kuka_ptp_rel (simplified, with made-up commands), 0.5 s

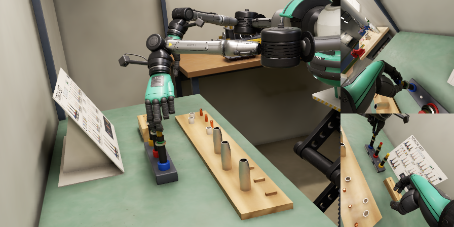R joints 87 72 -66 103 91 -68 -1, 531 -288 182, 0 0 -100, 85 52 0, 29, tips 15 25 124, 23 69 126, 6 69 125, -10 40 66, -21 39 59. L joints 100 -1 -90 40 57 -106 106, 649 91 140, 0 1 -100, -32 -95 -1, 6, tips 15 -35 124, 24 -56 126, 6 -58 125, -10 -40 63, -21 -39 57. Torso joints 249. Base. Camera 774 1107 519, -15 -93 -32, -97 20 -12

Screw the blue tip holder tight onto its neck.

R: PTP_REL {A1 -0.20, A2 -0.01, A3 -0.12, A4 -0.05, A5 -0.06, A6 0.22, A7 -0.07}
R: GRIP(29.0)
L: PTP_REL {A1 0.70, A2 21.71, A3 -0.79, A4 32.50, A5 0.43, A6 21.76, A7 -28.24}
L: GRIP(0.0)
L: SET_thumb({thumb_x -1.3, thumb_y 0.8, thumb_z 0.1})
L: SET_ring({ring_x 0.1, ring_y 0.1, ring_z -3.7})
L: SET_little({little_x 0.1, little_y -0.4, little_z -2.8})
SET_torso({t1 1.4})
